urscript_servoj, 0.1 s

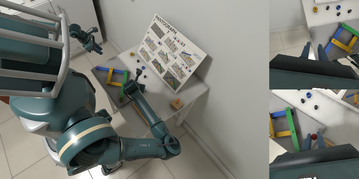R joints 55 28 -80 121 -141 77 43, 389 13 83, 36 34 -87, 71 -71 2, 20. L joints 91 104 -111 132 -108 46 7, 348 366 116, 45 -20 -87, -41 -91 -1, 27. Torso joints 370. Base. Camera 119 -406 928, 26 43 -87, 82 -57 -4
servoj([0.9651, 0.4847, -1.4002, 2.1081, -2.4640, 1.3495, 0.7577]) # right
rq_move(209) # right
servoj([1.5897, 1.8130, -1.9405, 2.3001, -1.8837, 0.8003, 0.1265]) # left
rq_move(193) # left
set_torso([0.370])
set_base([0.000, 0.000, 0.0000])

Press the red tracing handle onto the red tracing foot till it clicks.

servoj([0.9418, 0.3032, -1.4463, 2.1169, -2.5506, 1.4841, 0.8866]) # right
rq_move(218) # right
servoj([1.5892, 1.8134, -1.9407, 2.2999, -1.8831, 0.7994, 0.1255]) # left
set_base([0.000, 0.000, 0.0001])
